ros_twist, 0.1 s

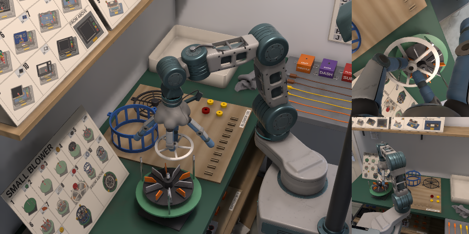R 450 112 1076, 0 0 -100, -20 98 0, 19, tips 0 -19 157, 115 0 145, 0 18 158, -111 0 148. Base. Camera -26 1258 2218, 29 -71 -64, -93 -36 -2

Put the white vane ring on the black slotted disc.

twist: {linear: {x: -0.017, y: 0.208, z: -0.025}, angular: {x: 0.01, y: -0.08, z: -0.07}}
gripper: {position: 0.004}
thumb: {thumb_x: 0.000, thumb_y: 0.000, thumb_z: 0.000}
index: {index_x: 0.000, index_y: 0.000, index_z: 0.000}
middle: {middle_x: 0.000, middle_y: 0.000, middle_z: 0.000}
ring: {ring_x: 0.000, ring_y: 0.000, ring_z: 0.000}
cmd_vel: {linear: {x: 0.000, y: 0.000}, angular: {z: 0.00}}
